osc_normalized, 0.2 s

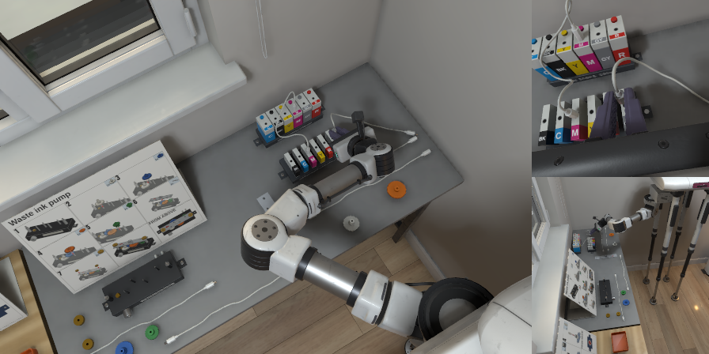R 773 -136 110, 77 0 -63, 0 -100 0, 12. Base. Camera 309 246 1245, 37 -12 -92, -49 -87 -8

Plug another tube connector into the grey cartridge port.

[-0.010, 0.054, 0.078, 0.000, 0.000, 0.000, 1.00, 0.000, 0.000, 0.000]
